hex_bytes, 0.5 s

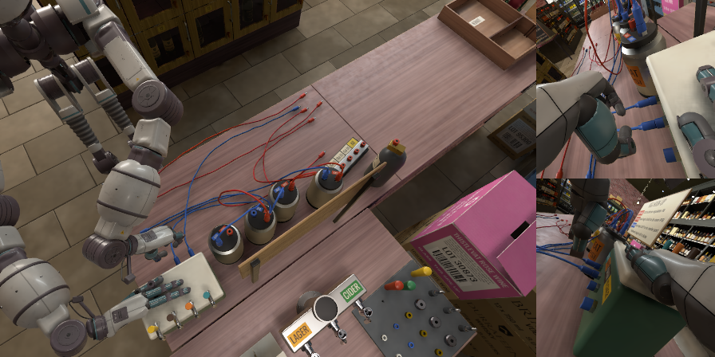R -309 1074 34, 42 88 19, 82 -47 33, 33, tips 67 130 91, 38 178 120, 7 190 126. L -292 1068 197, 9 99 -9, -72 0 -69, 11, tips 24 -36 133, 26 -80 136, 9 -54 93. Base. Camera 1184, 4 91 40, 100 -4 0

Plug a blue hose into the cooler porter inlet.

800800800800800800D8A7F280F8017F47F280A7F17FE7FE7397D652C7F87E7802E98800800800800800800800800800800800800
